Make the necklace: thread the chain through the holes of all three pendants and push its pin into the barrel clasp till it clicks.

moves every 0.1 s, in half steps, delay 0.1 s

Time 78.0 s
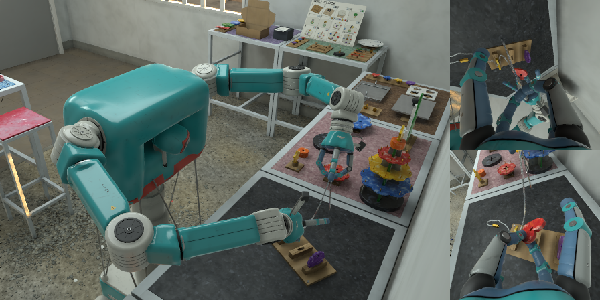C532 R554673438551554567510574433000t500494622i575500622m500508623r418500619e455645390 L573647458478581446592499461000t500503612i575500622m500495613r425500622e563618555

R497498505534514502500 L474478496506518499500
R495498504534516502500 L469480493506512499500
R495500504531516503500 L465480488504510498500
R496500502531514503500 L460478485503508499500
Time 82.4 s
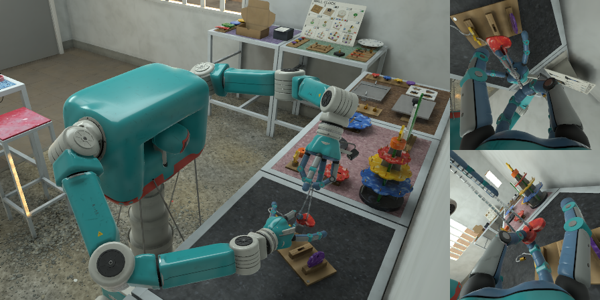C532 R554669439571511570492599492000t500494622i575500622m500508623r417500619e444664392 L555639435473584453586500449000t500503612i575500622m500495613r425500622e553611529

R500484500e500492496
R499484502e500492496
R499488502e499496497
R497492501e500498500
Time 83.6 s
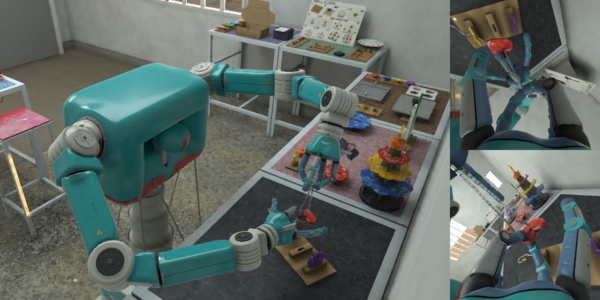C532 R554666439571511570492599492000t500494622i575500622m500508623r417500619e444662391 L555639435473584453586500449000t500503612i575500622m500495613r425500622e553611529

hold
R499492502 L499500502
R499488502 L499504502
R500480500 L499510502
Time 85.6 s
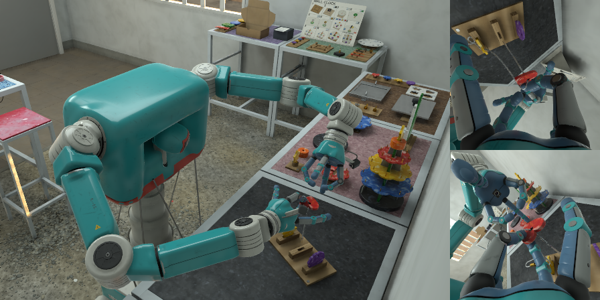C532 R554655439571510570493599492000t500494622i575500622m500508623r417500619e445656388 L563650448460565435585500448013t500513611i596500609m500487611r405500610e562629551

L499546506471502517500
L498548503470502519500
L494548501470502519500
L491538495477502514500
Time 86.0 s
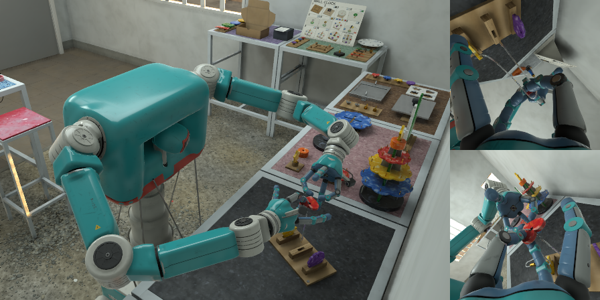C532 R554655439571510570493599492000t500494622i575500622m500508623r417500619e445656388 L562661448451541423585500447013t500513611i596500609m500487611r404500609e561645556

L488526485485502509500
L481512477490500505500
L479504473
L483498478
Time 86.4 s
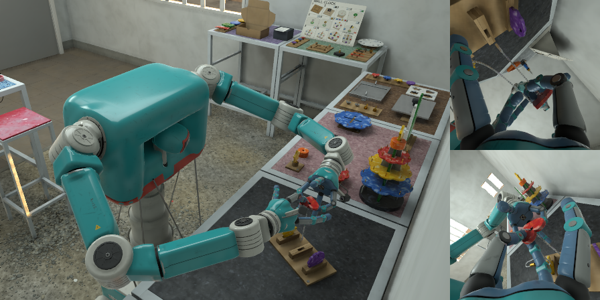C532 R554655439571510570493599492000t500494622i575500622m500508623r417500619e445656388 L560664444450534421584500446013t500513611i596500609m500487611r404500609e558652553

L488496485
L494496494
hold
hold
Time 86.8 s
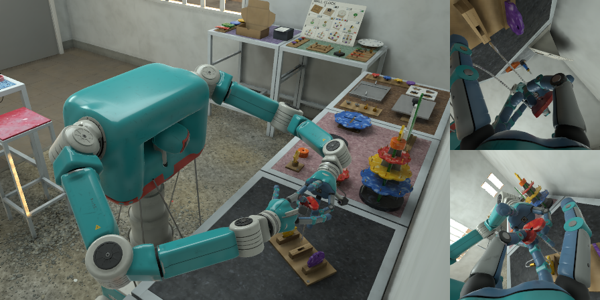C532 R554655439571510570493599492000t500494622i575500622m500508623r417500619e445656388 L558664442450535421585500447013t500513611i596500609m500487611r404500609e558651551

hold
hold
hold
hold
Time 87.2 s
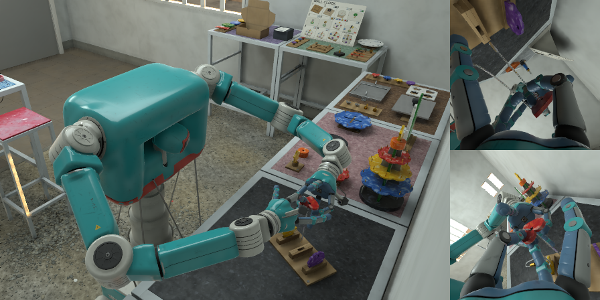C532 R554655439571510570493599492000t500494622i575500622m500508623r417500619e445656388 L558664442450535421584500447013t500513611i596500609m500487611r404500609e558651551

hold
hold
hold
hold
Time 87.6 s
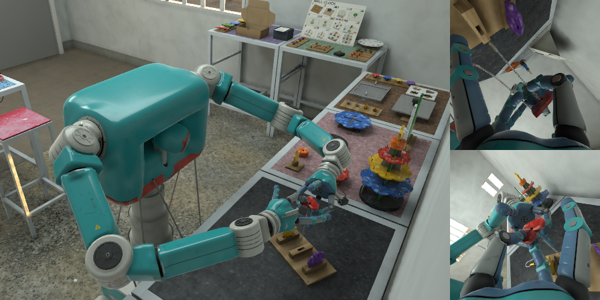C532 R554655439571510570493599492000t500494622i575500622m500508623r417500619e445656388 L558664442450535421584500447013t500513611i596500609m500487611r404500609e558651551

hold
hold
hold
hold
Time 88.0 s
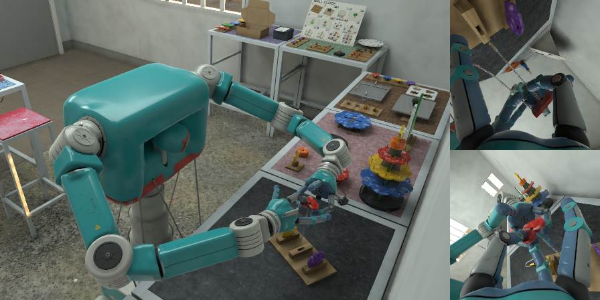C532 R554655439571510570493599492000t500494622i575500622m500508623r417500619e445656388 L558664442450535421584500447013t500513611i596500609m500487611r404500609e558651551

L496498495
L492498490
L487498483
L486498480
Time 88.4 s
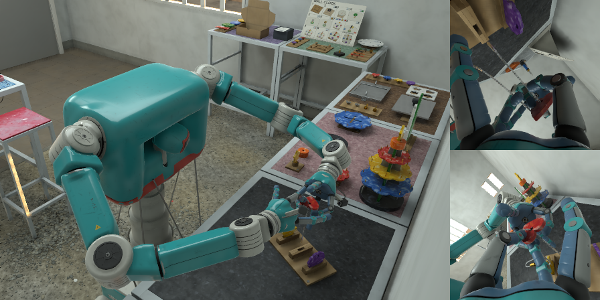C532 R554655439571510570493599492000t500494622i575500622m500508623r417500619e445656388 L557664439450534421584500446013t500513611i596500609m500487611r404500609e558651549

L489498484
L493498489
hold
hold
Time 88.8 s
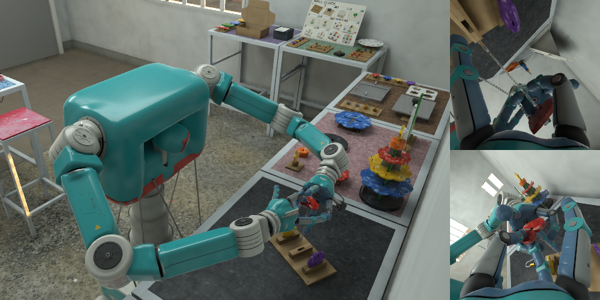C532 R554655439571510570493599492000t500494622i575500622m500508623r417500619e445656388 L555664436450534421584500446013t500513611i596500609m500487611r404500609e557651547

Lt500496500m500504500
Lt500495500m500505500
Lt500495500m500505500
Lt500495500m500506500
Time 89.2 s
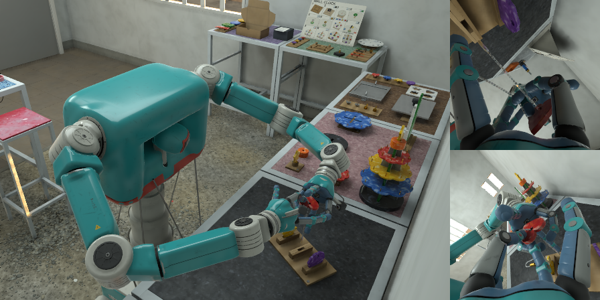C532 R554655439571510570493599492000t500494622i575500622m500508623r417500619e445656388 L555664436450535421584500447004t500509611i596500609m500491612r404500609e557651547

Lt500495500m500506500
Lt500495500m500506500
Lt500494499m500507501
Lt500497497m500505496
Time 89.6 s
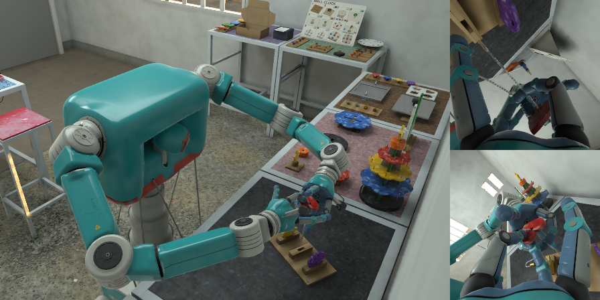C532 R554655439571510570493599492000t500494622i575500622m500508623r417500619e445656388 L556664437450534421584500447000t500506614i596500609m500494615r404500609e557651547

Lt500493495i498500502m500510493r502500502
Lt500490492i495500504m500513490r505500504
hold
Li495500504m500513491r505500504
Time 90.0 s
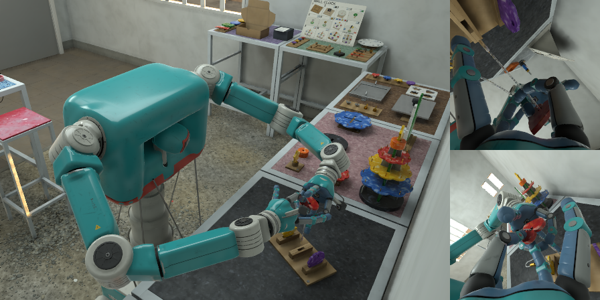C532 R554655439571510570493599492000t500494622i575500622m500508623r417500619e445656388 L556664437450535421585500447000t500505613i591500613m500494613r408500612e557651547

Li495500504r505500504
Li495500504r505500504
Li494500504r506500504
Li495500503r506500504
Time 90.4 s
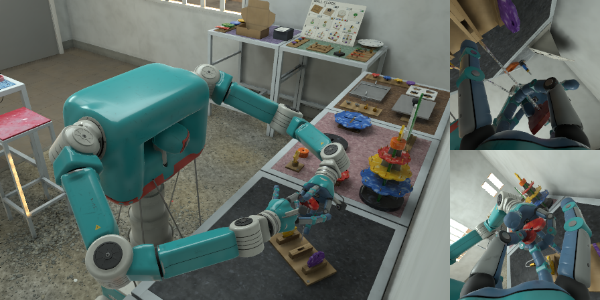C532 R554655439571510570493599492000t500494622i575500622m500508623r417500619e445656388 L556664437450535421585500447000t500504612i586500616m500496613r413500616e557651547

Li496500502r505500503
Li496500502r505500503
Li495500502
Li495500503
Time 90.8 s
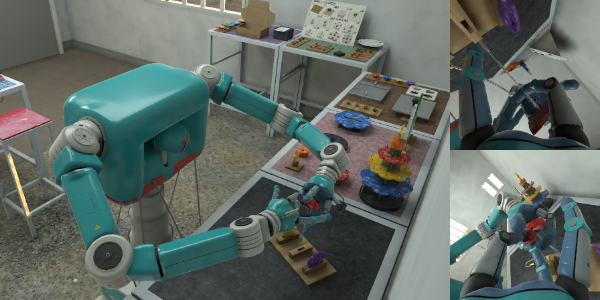C532 R554655439571510570493599492000t500494622i575500622m500508623r417500619e445656388 L556664437450535421584500447000t500504612i581500619m500496613r419500620e557651547

Li495500502r502500501
hold
hold
Lr501500500
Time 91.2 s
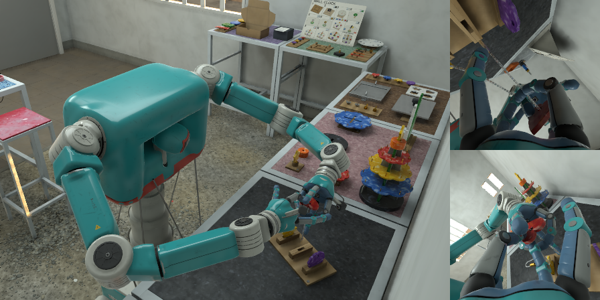C532 R554655439571510570493599492000t500494622i575500622m500508623r417500619e445656388 L556664437450534421584500447000t500504612i576500622m500496613r421500621e557651547

hold
Lr502500501
Lr503500501
hold
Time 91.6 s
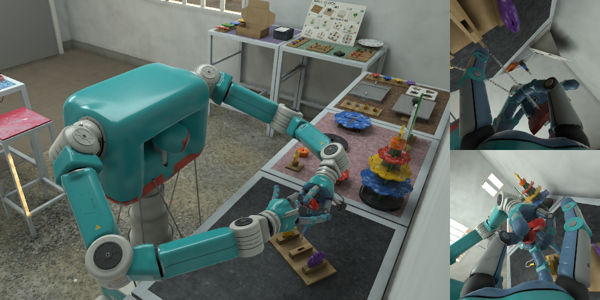C532 R554655439571510570493599492000t500494622i575500622m500508623r417500619e445656388 L556664437450534421584500447000t500504612i575500621m500496613r423500621e557651547

hold
hold
L502498504
L506498509
